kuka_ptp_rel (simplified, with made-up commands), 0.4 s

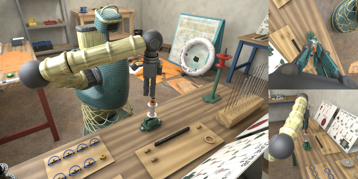R joints 132 44 79 102 -58 -102 -158, 642 -175 210, 1 0 -100, -59 80 -1, 15. Torso joints 274. Base. Camera 1081 -671 622, -63 57 -52, 67 74 0

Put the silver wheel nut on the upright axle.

PTP_REL {A1 -0.75, A2 0.19, A3 0.90, A4 0.12, A5 -0.50, A6 -0.14, A7 0.26}
GRIP(8.6)
